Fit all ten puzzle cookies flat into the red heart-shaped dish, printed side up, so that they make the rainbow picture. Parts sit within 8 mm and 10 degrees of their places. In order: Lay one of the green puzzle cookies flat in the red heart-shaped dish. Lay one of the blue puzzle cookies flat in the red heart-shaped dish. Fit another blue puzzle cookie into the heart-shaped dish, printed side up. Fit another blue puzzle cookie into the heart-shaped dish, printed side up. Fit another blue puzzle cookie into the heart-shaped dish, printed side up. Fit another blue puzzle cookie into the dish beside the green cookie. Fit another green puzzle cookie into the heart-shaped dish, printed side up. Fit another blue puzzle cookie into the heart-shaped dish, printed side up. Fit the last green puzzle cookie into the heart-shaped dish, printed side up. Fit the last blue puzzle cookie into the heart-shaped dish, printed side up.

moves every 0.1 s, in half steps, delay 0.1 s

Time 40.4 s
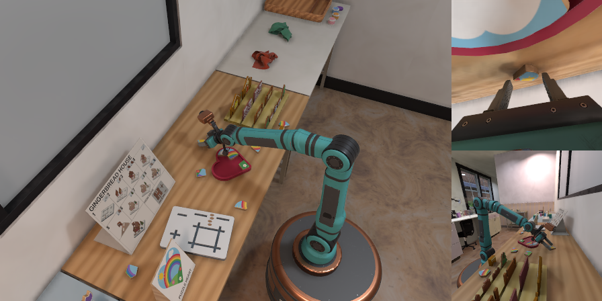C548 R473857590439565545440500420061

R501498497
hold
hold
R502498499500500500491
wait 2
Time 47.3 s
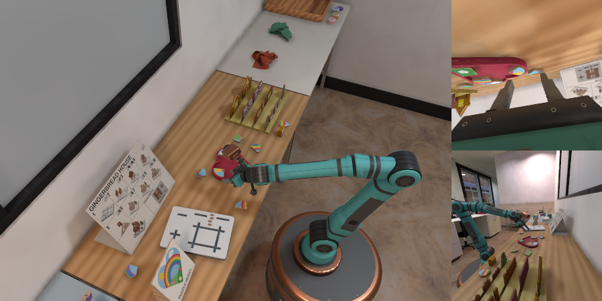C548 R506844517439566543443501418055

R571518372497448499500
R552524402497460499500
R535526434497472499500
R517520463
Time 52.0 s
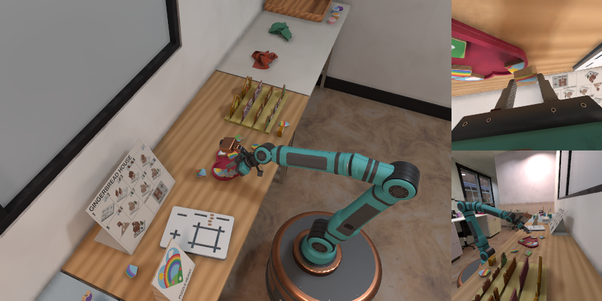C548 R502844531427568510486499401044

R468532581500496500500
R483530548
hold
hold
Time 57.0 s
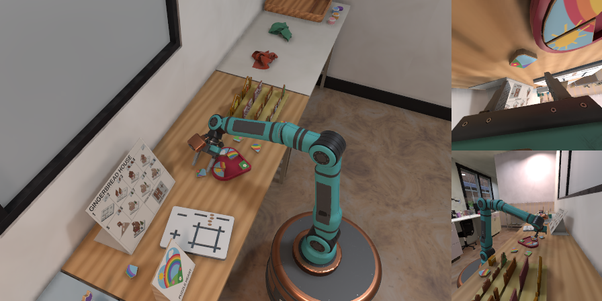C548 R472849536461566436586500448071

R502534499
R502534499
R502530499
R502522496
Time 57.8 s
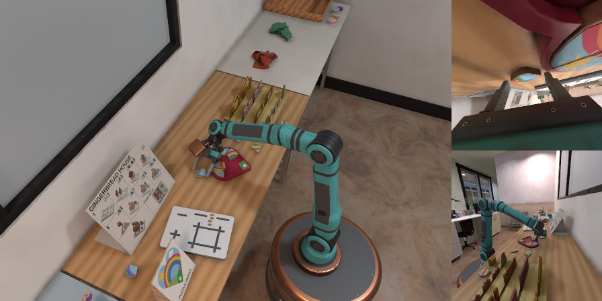C548 R472857536461566436586500448071

hold
R502498499500500500491
hold
hold
hold
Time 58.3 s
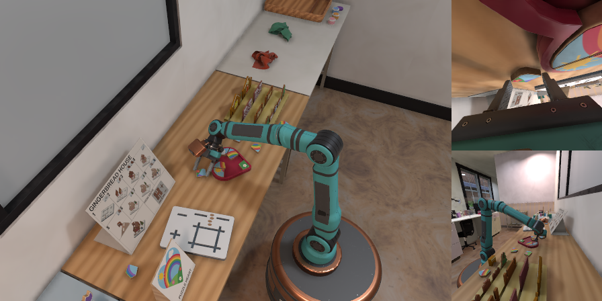C548 R472857536461566436586500448062

hold
hold
hold
R502496496500500500497
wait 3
R502498499
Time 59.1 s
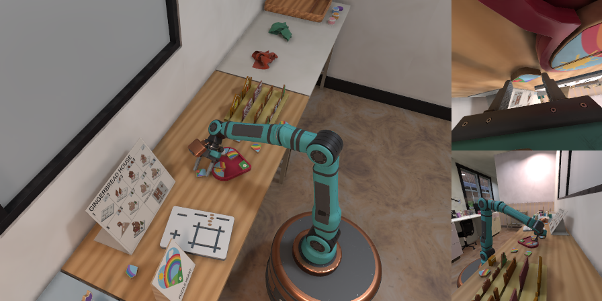C548 R472857535461566436586500448060

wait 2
R504482500500506500500
R508466502500516500500
R518450510501538502500
R528446515501560502500
R538452524502582499500
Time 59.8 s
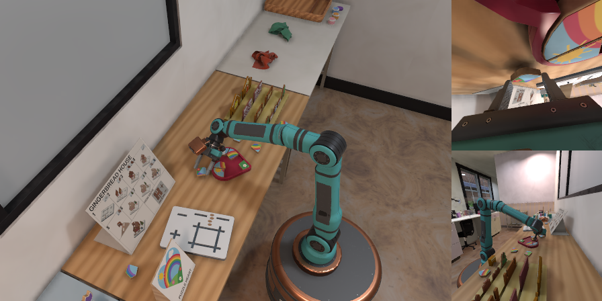C548 R473853536456566439581500442060

R544460529500594500500
R549470533500602500500
R551478534501602502500
R551482534503598501500
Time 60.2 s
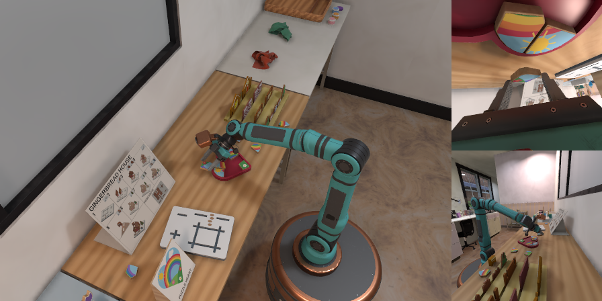C548 R479847541433566466544499410060

R550488532503592501500
R546490528503580501500
R542492523501570502500
R536492520501560502500
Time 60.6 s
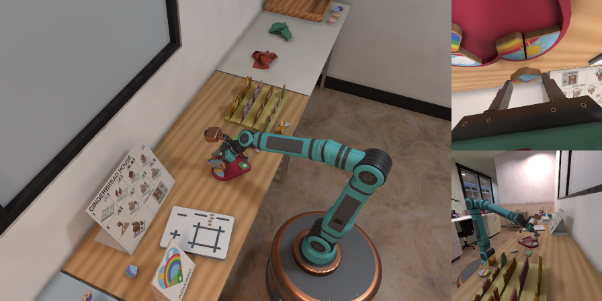C548 R487845546426567505493499400060

R534494517501554502500
R531494516502548499500
R530496514502546499500
R531496516500546500500
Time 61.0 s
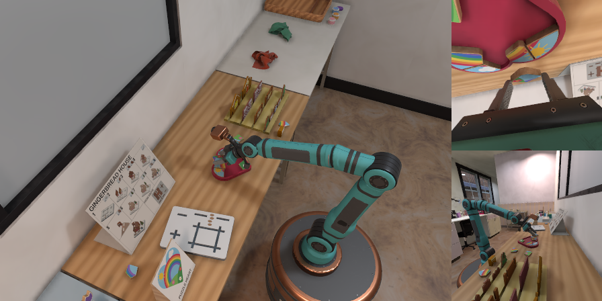C548 R493844549431567528461499408060

R534498517501548502500
R537498517501552502500
R542498519502558499500
R546500521502566499500
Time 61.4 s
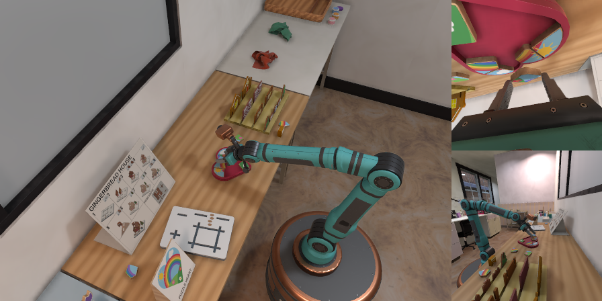C548 R498845552441567546438499421060

R555500525502576499500
R562504525501588502500
R570508525501594502500
R569514521502594499500
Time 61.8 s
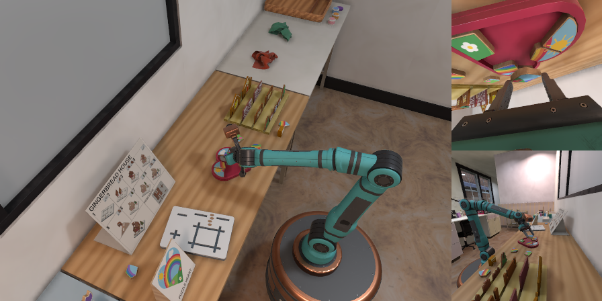C548 R506845555464567565412499452060

R562520516502580499500
R547524511501562497500
R532522506501540497500
hold
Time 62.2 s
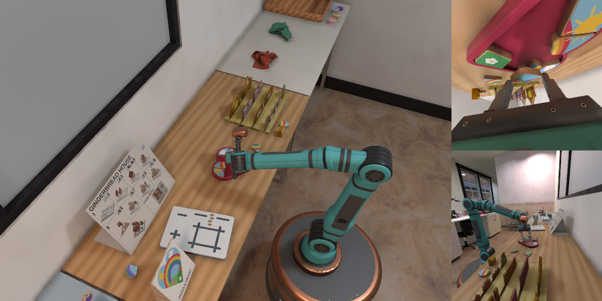C548 R516848558497566575400499497060

R509506499
hold
hold
hold
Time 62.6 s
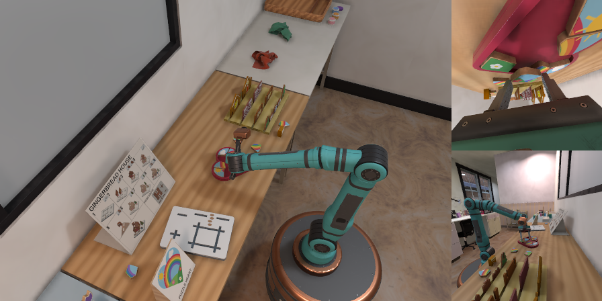C548 R518850559504566575400500506060

hold
hold
R503498501
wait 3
R502502499
R502508499
R502512499
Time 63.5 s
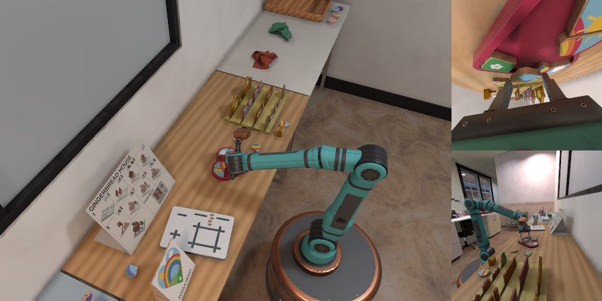C548 R518851559504566575400500506060

R502512499
R502510499
R502508499
R503506501
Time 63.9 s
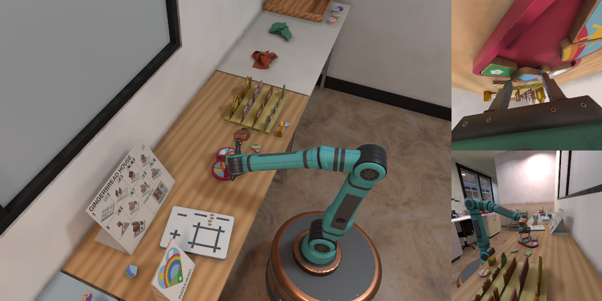C548 R518853559504566575400500506060

R504502502
hold
hold
hold
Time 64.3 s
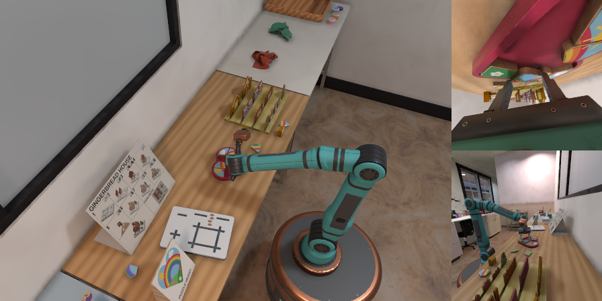C548 R518854559504566575400500506060

R502498499500500500505
hold
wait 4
R506484501
R511470507498494501500
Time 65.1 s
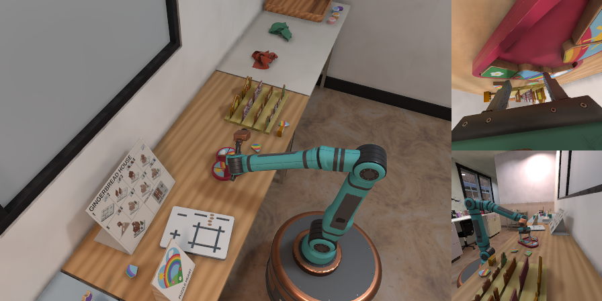C548 R518854559504566575400500506065

R530454526498476501500
R549450545498458501500
R566456558501446502500
R571470562501442502500
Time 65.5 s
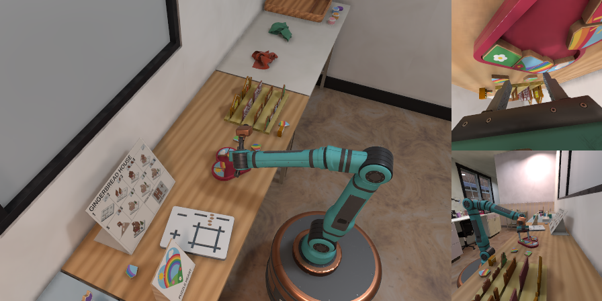C548 R522848563497567574400500495065

R570484560501442502500
R565494556500444500500
R562498551501448502500
R556502545501454502500
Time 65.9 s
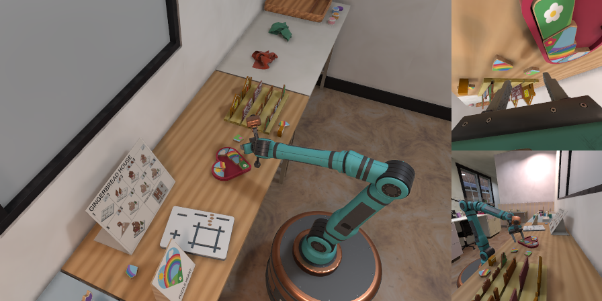C548 R533845573473568568407500463065

R550504540501460502500
R542508533503468501500
R533510527503474501500
R524510520503482501500
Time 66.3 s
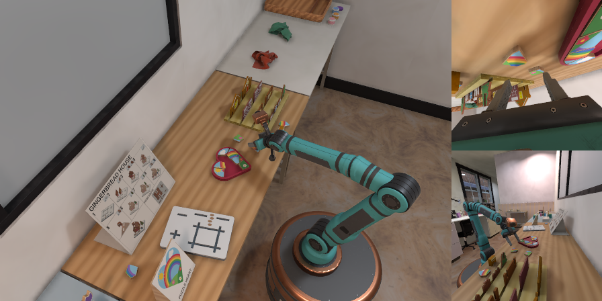C548 R541846579457568559419499442065

R517510513501488502500
hold
R507504503500498500500
hold
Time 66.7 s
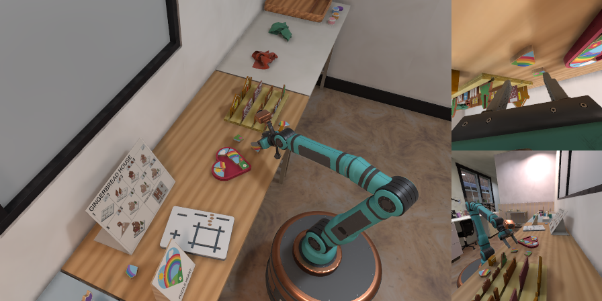C548 R544848582452567556424499435065

hold
hold
R502506499
R502514499
R502526499
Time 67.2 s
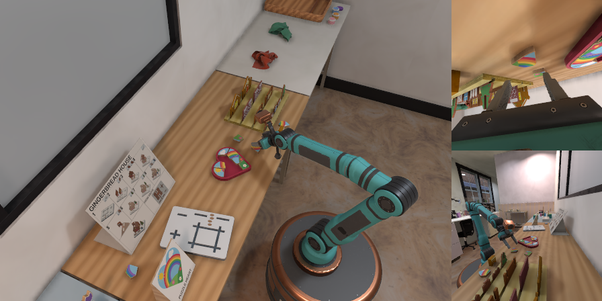C548 R544849582452567556424500435065

R502534499
R502536499
R502534499
R502524499
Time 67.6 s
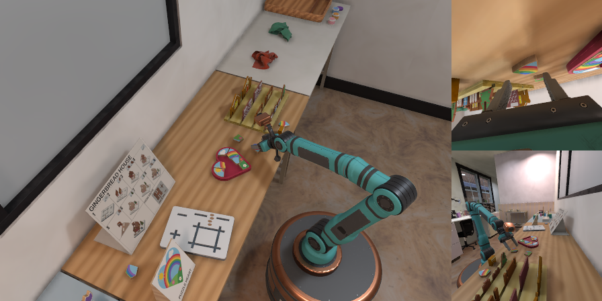C548 R544854582452567556424500435065

R502514499
R502508499
hold
hold
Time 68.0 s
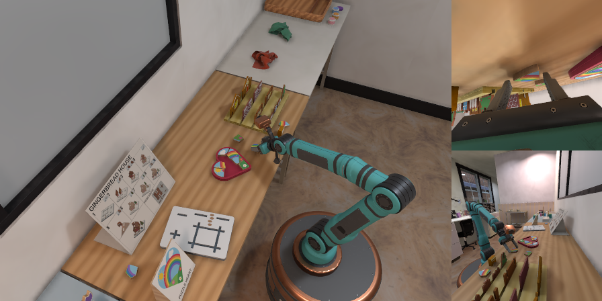C548 R544857582452567556424500435065

hold
hold
R502496499500500500489
hold
hold
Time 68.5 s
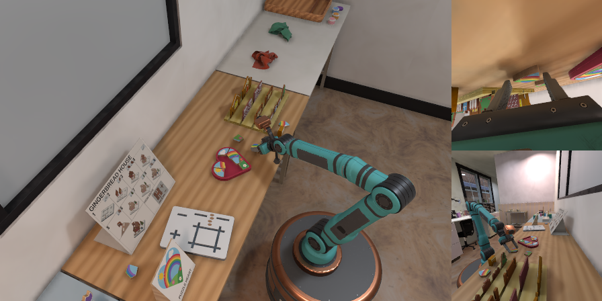C548 R544858582452567556424500435059

hold
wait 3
R503498501500500500497
hold
hold
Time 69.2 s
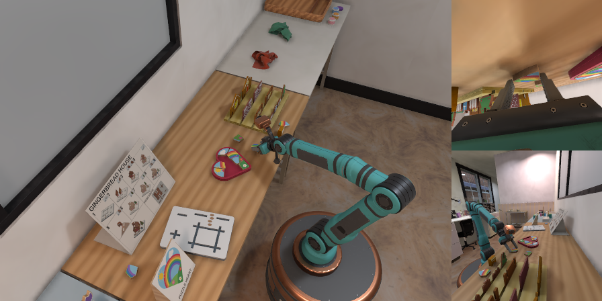C548 R544858582452567556424500435052

hold
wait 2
R501486497
R496470493500502500500
R488456484500508500500
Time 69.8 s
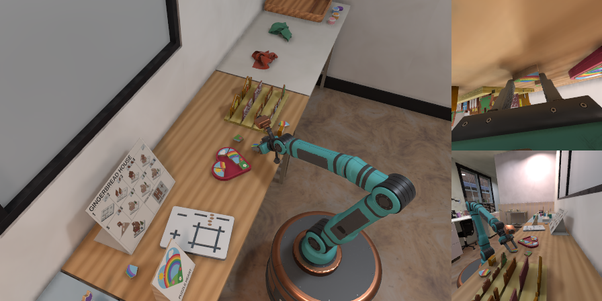C548 R544857582452567556424500435052

R479450473500514500500
R469452461500520500500
R462456450500524500500
R454462441500530500500
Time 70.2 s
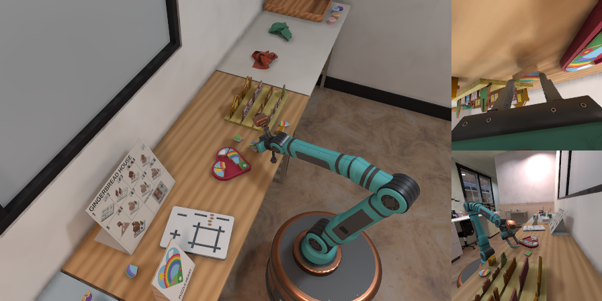C548 R540850577457568560419500441052

R447468434501534502500
R442476428501538502500
R438480426501540502500
R436486422501540502500
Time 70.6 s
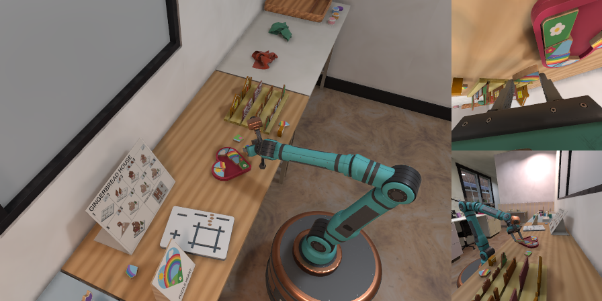C548 R531845566469568567409500458052

R432494415500544500500
R425502405498548501500
R421512398498550501500
R425522401500548500500
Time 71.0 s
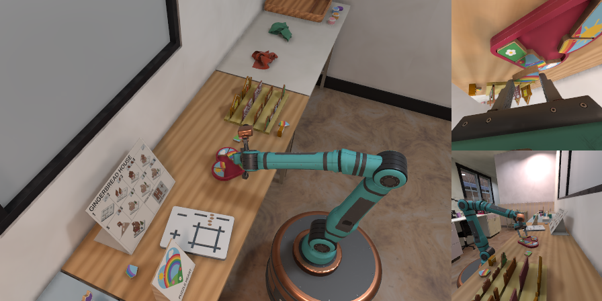C548 R520844552487567573402500482052

R438530414499542498500
R457534437499530498500
R475530464497518499500
R491520485
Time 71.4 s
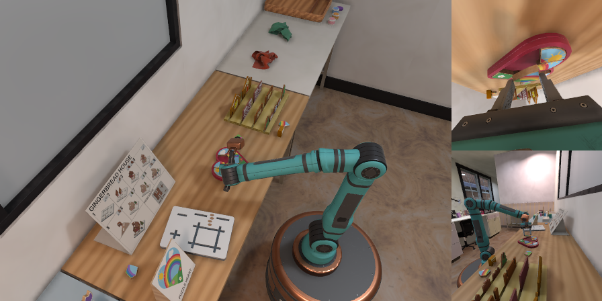C548 R509848539503567574400500504052

hold
hold
hold
hold
R502504499
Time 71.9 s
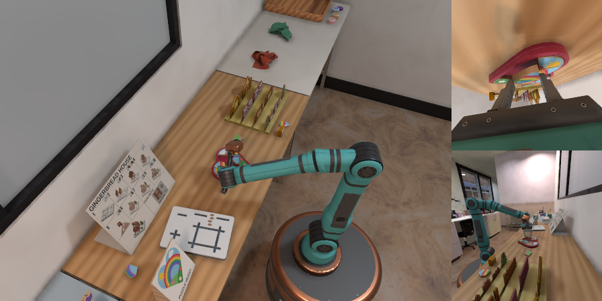C548 R508850538505567574400500506052

R500508500
R500510500
R501510502
R503510501
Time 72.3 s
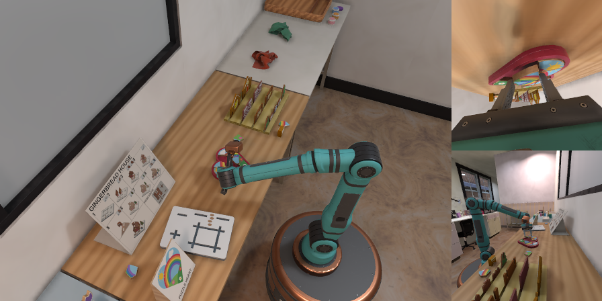C548 R508852538505568574400500506052

R502508499
R501506497
R500502496
hold
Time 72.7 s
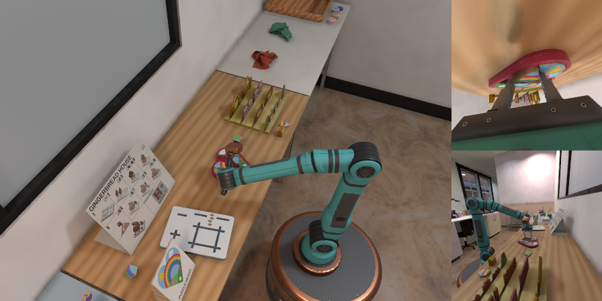C548 R508854538505568574400500506052

hold
hold
R500498500500500500505
hold
hold
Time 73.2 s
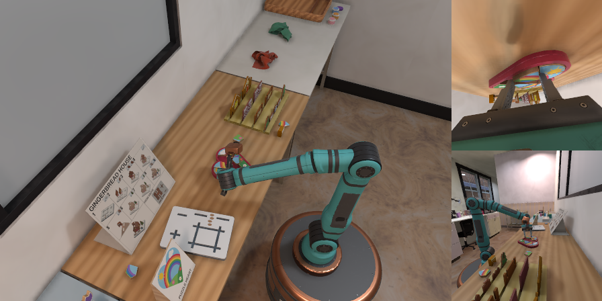C548 R508854538505568574400500506057

hold
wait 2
R501480497500498500510
R496460493498496501500
R483428475496488500500
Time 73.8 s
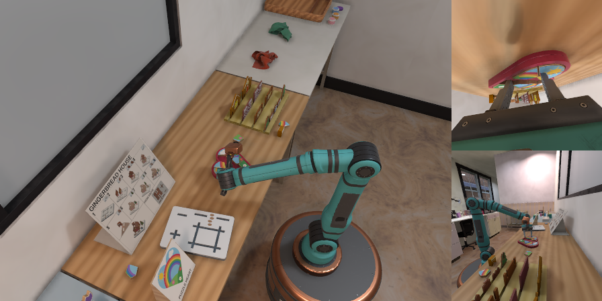C548 R508853538505568574400500506061

R464408456491478501500
R438400426487462498500
R416406401483450499500
R401422380479440496500
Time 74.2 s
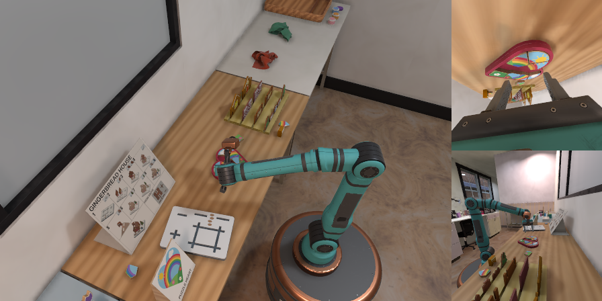C548 R503840531497571571400500495067

R392436369476434496500
R387452363476430491500
R384464358475430490500
R385474355477428489500
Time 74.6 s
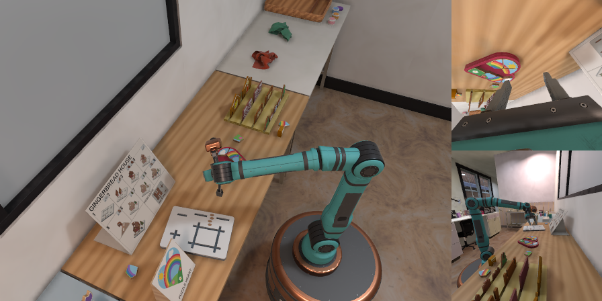C548 R485829511477579557408501461067

R387480354477428486500
R388488353479428485500
R388494353481428481500
R388502353483428480500
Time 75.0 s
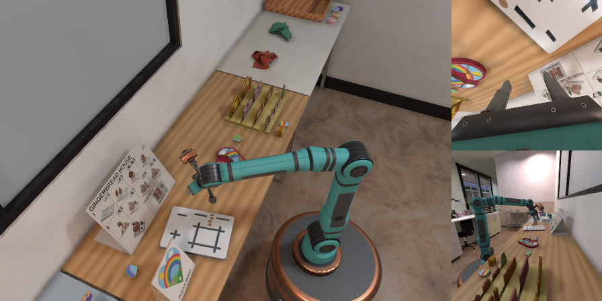C548 R466825487466587534431501428067

R391506353484428477500
R392512355488428477500
R395516356490428476500
R396522357491428475500
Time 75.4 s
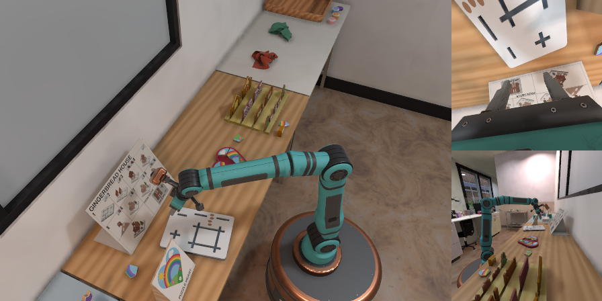C548 R448826463468594513465501406067

R397528359495428473500
R397534364498428473500
R399542367500430474500
R402552370503432475500
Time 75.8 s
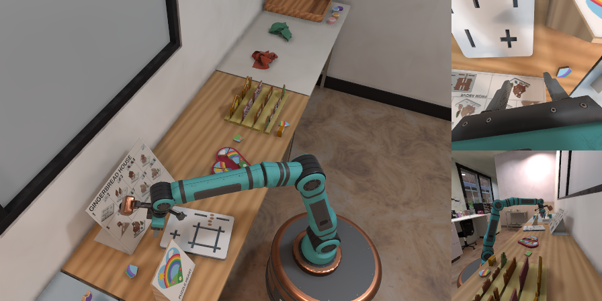C548 R431830440480598500506501400067

R407564376505434478500
R416578390506442480500
R430586409507450484500
R453580439504466488500
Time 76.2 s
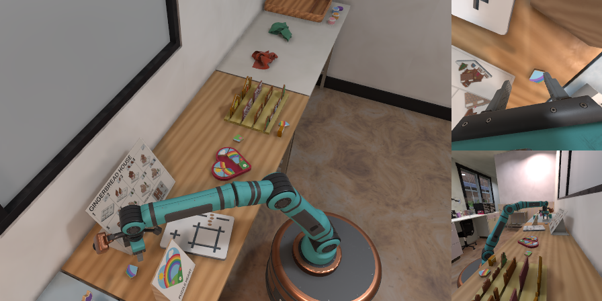C548 R415840419494600498543501410067

R476564468
R493536488
R499516498500498500500
R500504500
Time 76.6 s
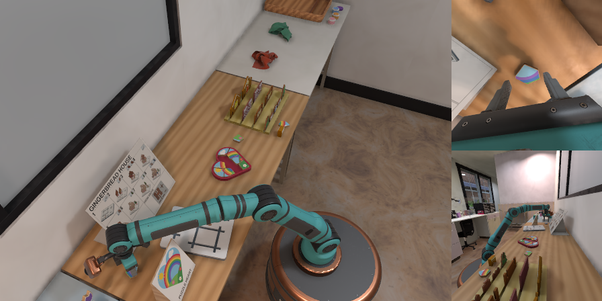C548 R408852411500600500556500417067

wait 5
R502496503
hold
hold
R504504502
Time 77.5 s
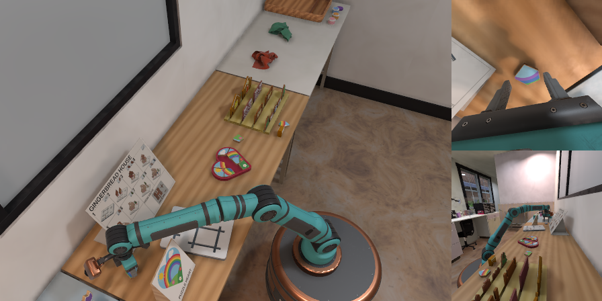C548 R408852411500600500556500417067

R504514502
R504524502
R501528502500502500500
R501524502
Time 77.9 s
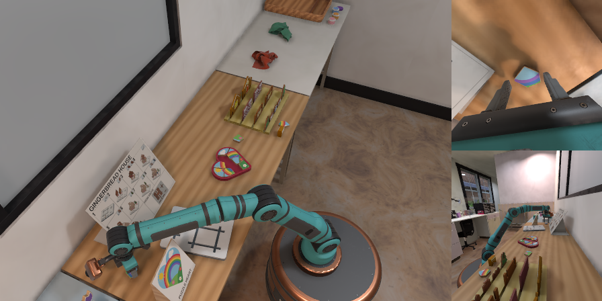C548 R408855411500600500556500417067

R501518502
hold
hold
R503498501
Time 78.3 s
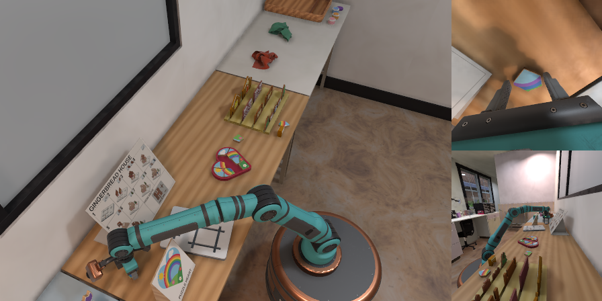C548 R408859411500600500555500417067

hold
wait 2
R501496502498500501492
hold
hold
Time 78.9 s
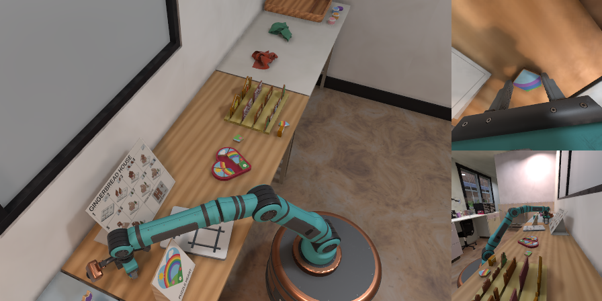C548 R408859411500600500555500417059

hold
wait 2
R504498502500500500497
hold
hold
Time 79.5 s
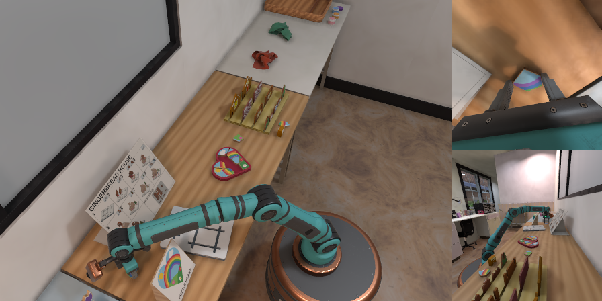C548 R408859411500600500555500417057

hold
R501496502
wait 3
R504480502
R507458507
R520426525500504500500
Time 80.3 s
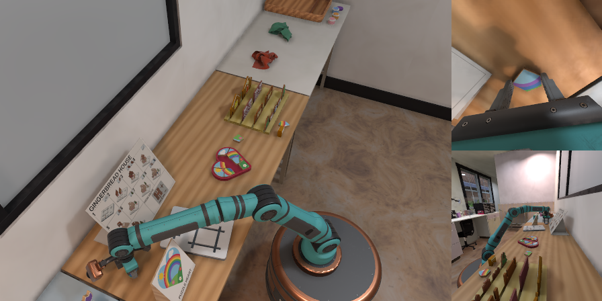C548 R408858412500600500555500417057

R537404548500506500500
R558396579500510500500
R576400604500514500500
R587414623500516500500
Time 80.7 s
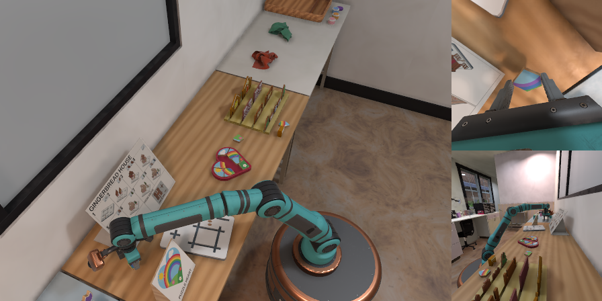C548 R413845418500600500553500415057

R595428632500518500500
R600442636500518500500
R601452637500518500500
R603462641500518500500
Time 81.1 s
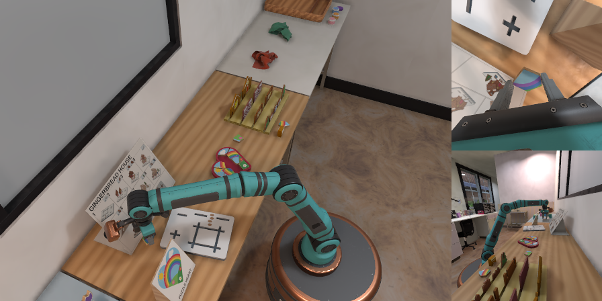C548 R428833438500600499544500410057

R603470641502520499500
R604476643502520499500
R604482643502520499500
R604486643500518500500
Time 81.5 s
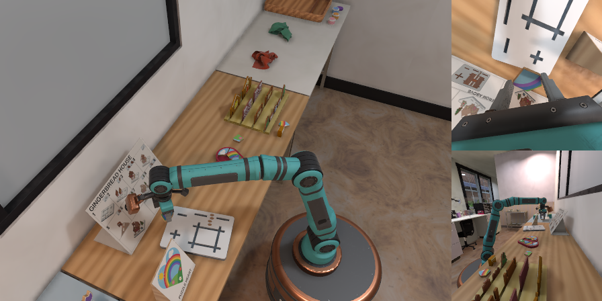C548 R444828461500600499534499406057

R604490643501518502500
R604494643501518502500
R605500644502520499500
R605506644502520499500
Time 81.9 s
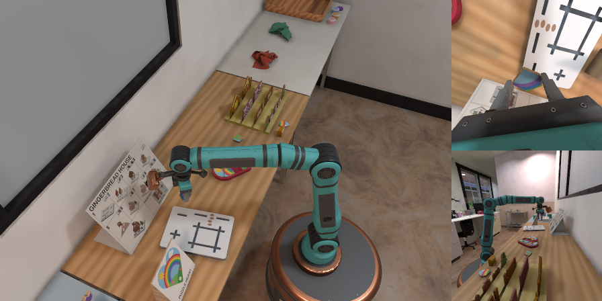C548 R461826485499600499524499403057

R602510644502520499500
R603514641502518499500
R603520641502518499500
R603528641502518499500
